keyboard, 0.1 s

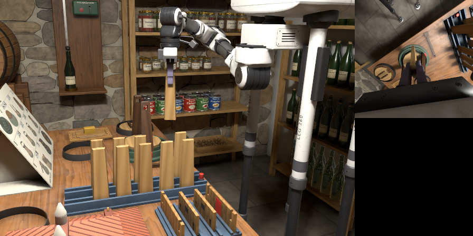R -22 206 1171, 0 100 2, 0 2 -100, 12. Base. Camera 502, 0 29 96, 100 -2 0

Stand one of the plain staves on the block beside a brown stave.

> a14 f4 w23 e1 x12
